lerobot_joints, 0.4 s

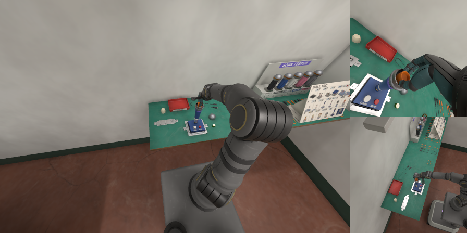R joints 51 14 38 113 -20 19 14, 513 -112 1030, 1 0 -100, 97 -24 1, 25, tips 13 20 104, 20 58 106, 6 59 105. Torso joints 591. Base. Camera 14 144 1558, 62 -12 -78, -18 -98 0
{"j1.pos": 51.3, "j2.pos": 13.5, "j3.pos": 38.4, "j4.pos": 113.3, "j5.pos": -19.6, "j6.pos": 19.3, "j7.pos": 13.7, "grip.pos": 31, "thumb_x.pos": 13.2, "thumb_y.pos": 20.5, "thumb_z.pos": 104.4, "index_x.pos": 20.2, "index_y.pos": 57.9, "index_z.pos": 105.6, "middle_x.pos": 5.8, "middle_y.pos": 58.6, "middle_z.pos": 105.1, "t1.pos": 591.0, "forward.pos": 0.0, "left.pos": 0.0, "turn_left.pos": 0.0}

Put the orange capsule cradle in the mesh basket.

{"j1.pos": 51.3, "j2.pos": 13.5, "j3.pos": 38.3, "j4.pos": 113.3, "j5.pos": -19.6, "j6.pos": 19.3, "j7.pos": 13.7, "grip.pos": 40, "thumb_x.pos": 13.1, "thumb_y.pos": 16.5, "thumb_z.pos": 104.3, "index_x.pos": 20.3, "index_y.pos": 60.6, "index_z.pos": 105.7, "middle_x.pos": 5.8, "middle_y.pos": 62.4, "middle_z.pos": 105.2, "t1.pos": 591.0, "forward.pos": 0.0, "left.pos": -0.1, "turn_left.pos": 0.0}
